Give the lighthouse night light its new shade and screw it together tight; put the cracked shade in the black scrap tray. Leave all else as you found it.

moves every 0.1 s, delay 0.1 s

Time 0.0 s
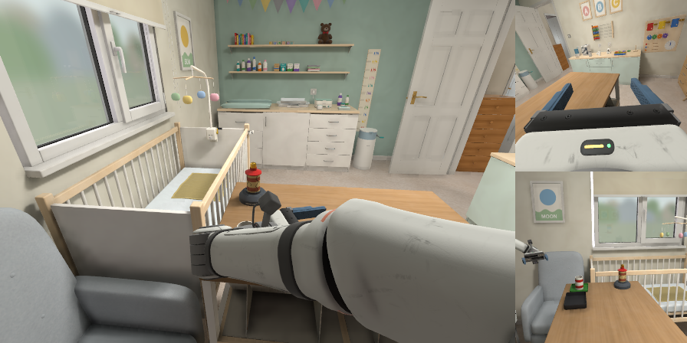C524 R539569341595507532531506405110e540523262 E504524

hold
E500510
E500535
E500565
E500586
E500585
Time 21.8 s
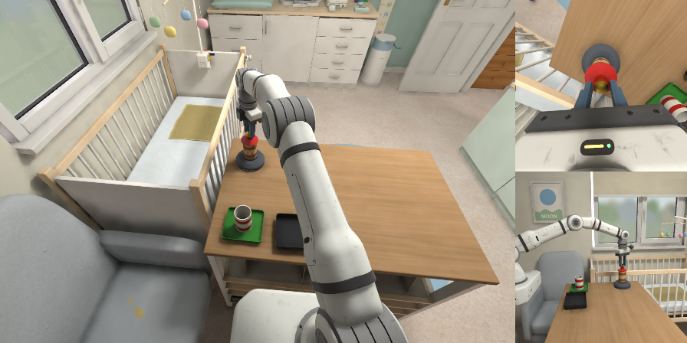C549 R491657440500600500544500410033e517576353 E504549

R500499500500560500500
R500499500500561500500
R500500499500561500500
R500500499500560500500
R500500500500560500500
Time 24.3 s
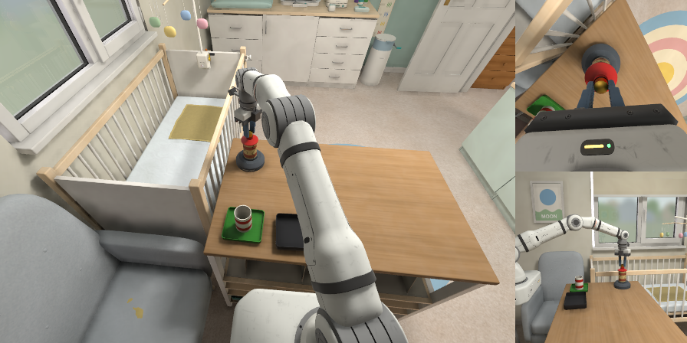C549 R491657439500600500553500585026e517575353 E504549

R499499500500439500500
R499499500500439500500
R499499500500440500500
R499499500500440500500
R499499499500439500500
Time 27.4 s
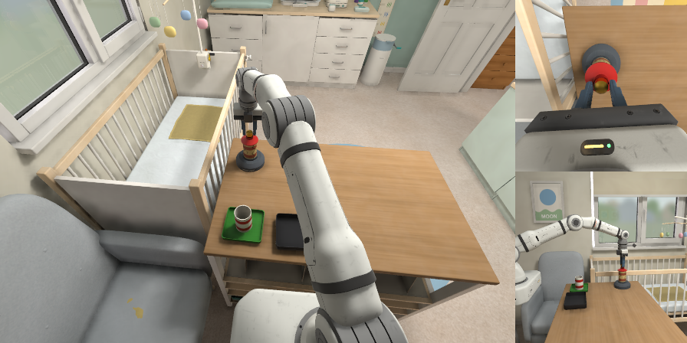C549 R491656440500600500599500487035e517575353 E504549

R500500499500558499500
R500500499500560500500
R500500500500561500500
R500500500500561500500
R500500500500560500500
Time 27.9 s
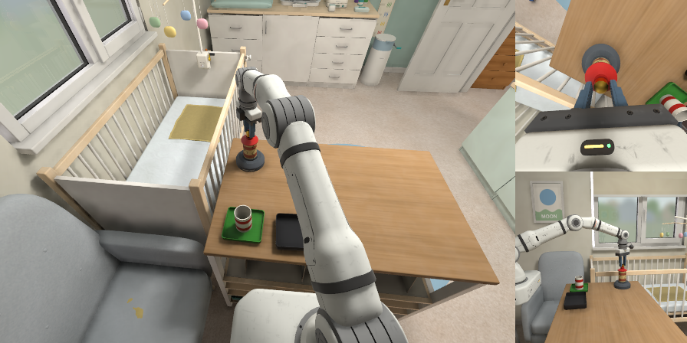C549 R491656440500600500544500410033e517576353 E504549

R500499499500560500500
R500499499500560500500
R500500500500561500500
R500500500500561500500
R500500500500560500500
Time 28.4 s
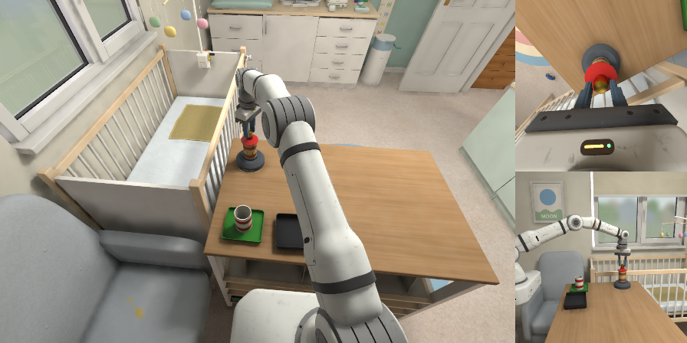C549 R491656439500600500430500428033e517575353 E504549

R500499500500560500500
R500499500500560500500
R500500499500561500500
R500500499500561500500
R500500500500560500500
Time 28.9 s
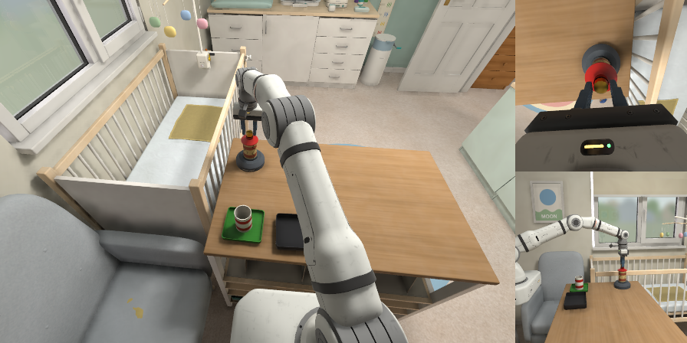C549 R491656439500600500405500531033e517575353 E504549

R500499500500560500500
R500500500500561500500
R500500500500561500500
R500500500500560500500
R500500500500560500500
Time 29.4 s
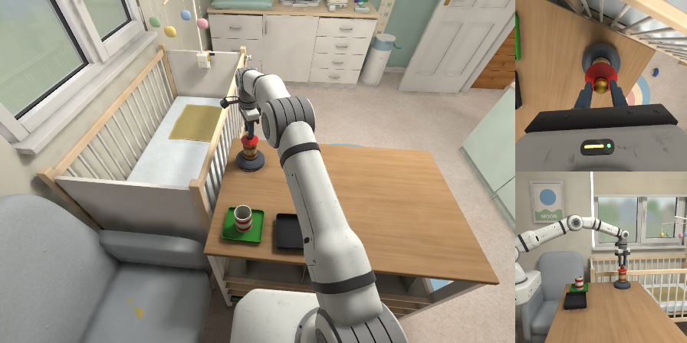C549 R491656440500600500485500599033e517576353 E504549

R500499499500560500500
R500499499500560500500
R500500500501561500500
R500500500501556500467
R500499500500533500500
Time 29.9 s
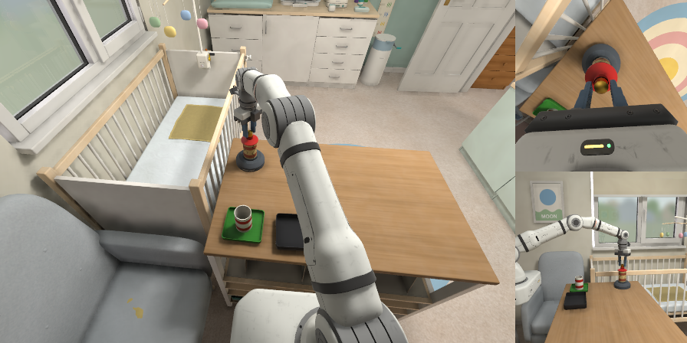C549 R491657439500600500575500566033e517575353 E504549

R500499500500506500500
R500500500500475500500
R500500500500452500500
R500500500500441500500
R500500500500440500500
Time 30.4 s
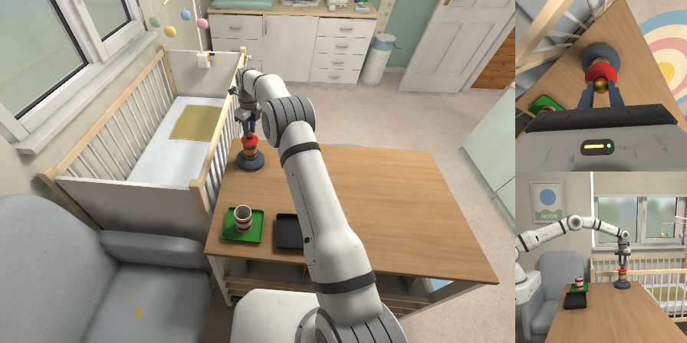C549 R491656440500600500553500585025e517575353 E504549

R500500500500440500500
R500500500500439500500
R500500500500439500500
R500500500500440500500
R500500500500440500500
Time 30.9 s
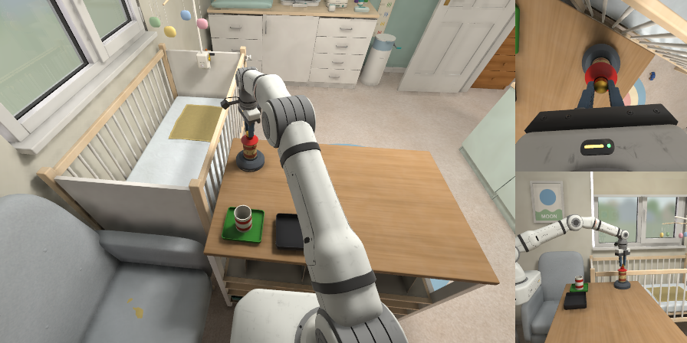C549 R491656440500600500439500579025e517575353 E504549

R500500500500439500500
R500500500500439500500
R500500500500440500500
R500500500500440500500
R500500500500439500500
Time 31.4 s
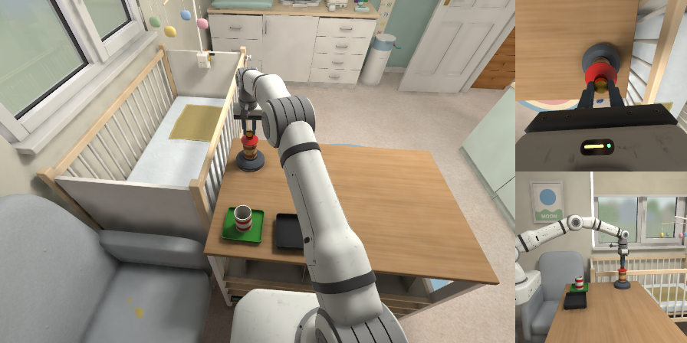C549 R491656440500600500400500491025e517575353 E504549

R500500500500439500500
R500500500500439500500
R500500500500440500500
R500500500500440500500
R500500500500439500500
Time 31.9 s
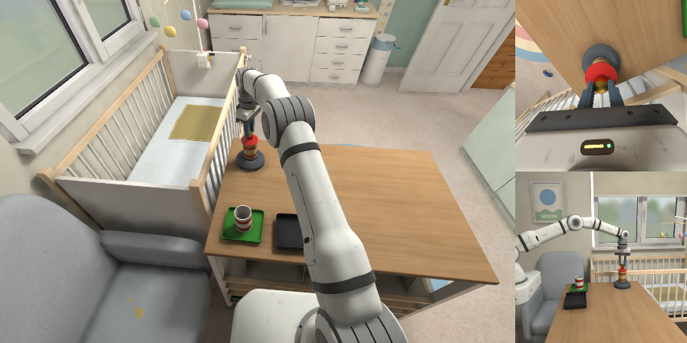C549 R491656440500600500464500407025e517576353 E504549

R500500500500439500500
R500500500500440500500
R500500500500440500500
R500500500500439500500
R500500500500439500500
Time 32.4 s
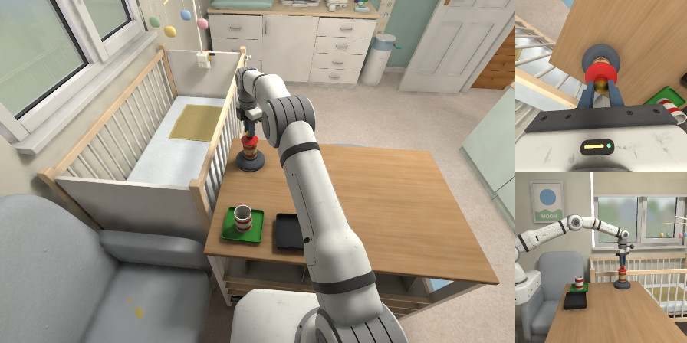C549 R491656440500600500576500434025e517575353 E504549

R500500500500440500500
R500500500500444500500
R500500500500464500500
R500500500500486500500
hold
